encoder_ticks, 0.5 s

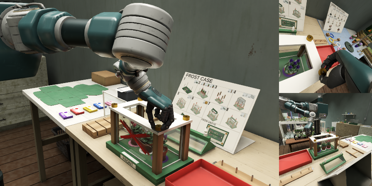R joints 99 75 -126 136 -143 86 -61, 396 -308 213, 0 0 -100, 66 -76 0, 17, tips 14 27 124, 24 61 126, 6 59 125, -10 43 56, -22 41 51. Torso joints 863. Base. Camera -129 -849 565, 60 74 -30, 78 -63 1
3176,2907,613,3590,423,3028,1356,17,14,27,124,24,61,126,6,59,125,-10,43,56,-22,41,51,863,0,0,2048

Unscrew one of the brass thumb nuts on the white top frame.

3171,3133,647,3549,495,2555,557,3,15,36,122,23,55,124,6,54,123,-10,44,56,-21,41,51,862,0,0,2048
